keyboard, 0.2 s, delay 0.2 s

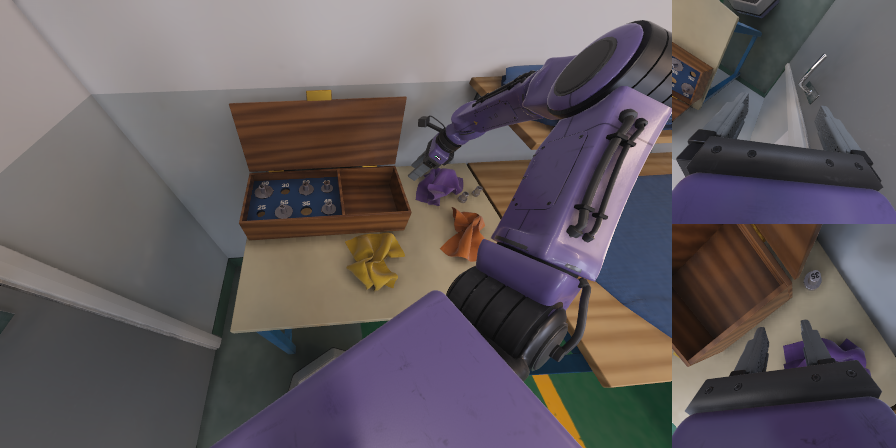R 261 502 578, -38 91 15, 38 0 92, 46. L -519 124 103, 0 100 0, -85 0 -52, 94. Base. Head -31 54. Camera 615, 0 81 58, 100 0 0

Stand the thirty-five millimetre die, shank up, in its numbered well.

R> a5 f14 w26 i1 e2 j2
